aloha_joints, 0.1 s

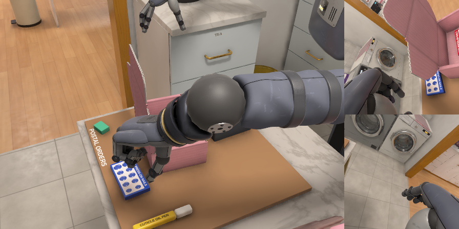R joints 81 27 -69 100 -130 93 -116, 592 -71 147, 0 0 -100, 100 0 0, 96, tips 15 -12 123, 21 106 124, 4 106 125, -13 107 122, -28 104 102. L joints 98 63 -96 58 119 -57 -58, 649 497 145, 21 9 -97, -74 67 -10, 16, tips 15 -25 125, 15 -69 125, 6 -44 75, -10 -40 66, -21 -39 59. Torso joints 627. Base. Camera 607 882 574, -3 -78 -63, -100 5 -2
[1.717, 1.107, -1.674, 1.019, 2.082, -1.003, -1.013, 0.17, 0.015, -0.025, 0.125, 0.015, -0.069, 0.125, 0.006, -0.044, 0.075, -0.010, -0.040, 0.066, -0.021, -0.039, 0.059, 1.415, 0.470, -1.198, 1.743, -2.267, 1.631, -2.027, 1.00, 0.015, -0.012, 0.123, 0.021, 0.106, 0.124, 0.004, 0.106, 0.125, -0.013, 0.107, 0.122, -0.028, 0.104, 0.102, 0.627, 0.000, 0.000, 0.000]

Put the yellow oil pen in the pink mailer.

[1.611, 1.069, -1.612, 0.882, 2.179, -1.083, -1.301, 0.17, 0.015, -0.025, 0.124, 0.015, -0.069, 0.125, 0.006, -0.044, 0.075, -0.010, -0.041, 0.066, -0.021, -0.039, 0.059, 1.414, 0.471, -1.198, 1.744, -2.266, 1.631, -2.028, 1.00, 0.015, -0.012, 0.123, 0.021, 0.106, 0.124, 0.004, 0.106, 0.125, -0.013, 0.107, 0.122, -0.028, 0.104, 0.102, 0.627, 0.000, 0.000, 0.000]
